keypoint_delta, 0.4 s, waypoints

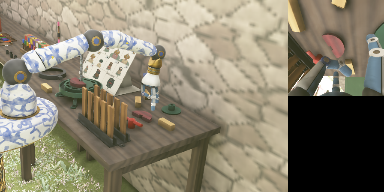R 64 688 1563, -14 98 -15, 97 11 -19, 120, tips 0 28 100, 76 44 144, -76 44 144. Base. Camera 764, 3 39 92, 100 -8 0

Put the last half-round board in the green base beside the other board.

R509505500506502502496499495t500500500i500500500m500500500 B500500500
